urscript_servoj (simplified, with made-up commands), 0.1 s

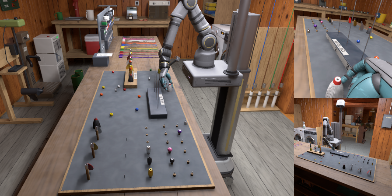R joints -2 26 13 135 92 39 -105, 323 231 34, -40 40 -83, 71 70 0, 26, tips 12 13 104, 13 66 105, 5 37 63. Torso joints 581. Base. Camera 519 1308 535, -6 -88 -46, -100 7 0
servoj([-0.0335, 0.4527, 0.2326, 2.3562, 1.6096, 0.6729, -1.8359])
rq_move(174)
set_thumb([0.012, 0.013, 0.104])
set_index([0.013, 0.066, 0.105])
set_middle([0.005, 0.037, 0.063])
set_torso([0.581])
set_base([0.000, 0.000, 0.0000])

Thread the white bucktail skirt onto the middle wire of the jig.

servoj([0.0948, 0.4798, 0.3676, 2.3572, 1.5955, 0.6137, -1.8551])
rq_move(173)
set_index([0.013, 0.065, 0.105])
set_middle([0.005, 0.037, 0.062])
set_base([0.000, 0.000, 0.0002])
